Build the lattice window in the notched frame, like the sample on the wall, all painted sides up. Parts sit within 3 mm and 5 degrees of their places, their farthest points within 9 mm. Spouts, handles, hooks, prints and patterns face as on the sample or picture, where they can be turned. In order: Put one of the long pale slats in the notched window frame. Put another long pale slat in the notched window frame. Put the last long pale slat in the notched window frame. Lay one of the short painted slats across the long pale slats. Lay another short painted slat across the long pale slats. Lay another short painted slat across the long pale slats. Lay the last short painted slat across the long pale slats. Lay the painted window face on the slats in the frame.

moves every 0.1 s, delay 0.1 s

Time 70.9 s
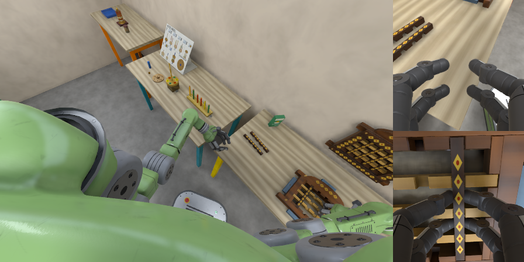C561 R661705247504600499566497425006t519490645i518511645m482511646r482490646e584629233 L540685329575557466459500409023t518520647i518481646m482481646r482519647e468626282

R497501499
hold
R498501499
hold
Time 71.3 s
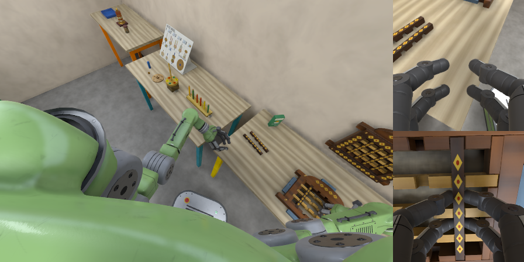C561 R659705247503600500566498425006t519490645i518511645m482511646r482489646e583629233 L539685329575557466459500409023t518520647i518481646m482481646r482519647e467626282

hold
Rt500521488i500469482m500468481r500533480
Rt500507497i500488495m500488495r500512495
Rt500499500i500500501m500501500r500500501
Rt500499500i500501500m500501500r500499500
Rt500499500i500501500m500501500r500499500
Rt500498500i500501499m500502500r500498499
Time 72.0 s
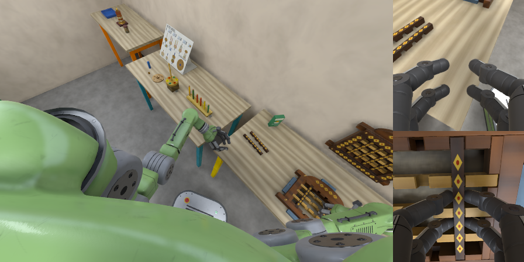C561 R660705247503600500565498424011t519487646i518514646m482513646r482487647e583629233 L540685329575557466459500409023t518520647i518481646m482481646r482519647e467626282

Rt500495500i500504500m500506500r500494500
Rt500494500i500506500m500507500r500493500
Rm500508500r500495500
Rt500498501i500505501m500508501r500498500
